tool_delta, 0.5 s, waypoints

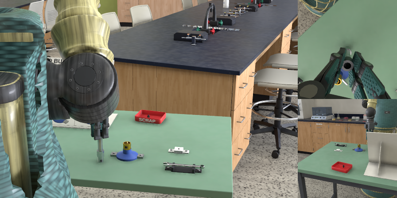R -170 603 1412, 0 100 0, -43 0 90, 18. Camera 1575, 0 32 95, 100 0 0

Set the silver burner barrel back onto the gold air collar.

R477500430500500483482
